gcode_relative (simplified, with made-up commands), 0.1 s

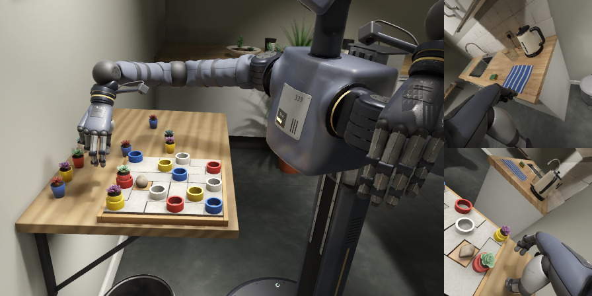R 571 -171 981, 6 -1 -100, 33 94 1, 54, tips 15 13 125, 24 81 126, 6 81 125, -10 41 65, -22 40 58. L 230 399 1191, 0 0 -100, -87 -50 0, 96, tips 15 12 123, 21 -106 124, 4 -106 125, -13 -107 122, -28 -104 102. Camera 591 691 1410, -35 -83 -43, -93 36 6

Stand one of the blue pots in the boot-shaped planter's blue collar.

T1 G91 G1 X20.8 Y-4.4 Z-0.3 A-0.8 B-1.1 C1.5 S54.0
